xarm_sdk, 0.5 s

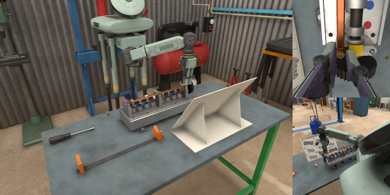R 741 73 185, 0 0 -100, -100 0 0, 15. Base. Camera 1553 -669 652, -77 44 -47, 51 86 -3
arm.set_servo_cartesian([741.1, 73.2, 185.0, -179.7, -0.1, -90.2])
arm.set_gripper_position(106)
base.move(0.0, 0.0, 0.0)

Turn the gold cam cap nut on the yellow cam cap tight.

arm.set_servo_cartesian([741.6, 72.7, 183.8, -179.8, -0.1, -90.3])
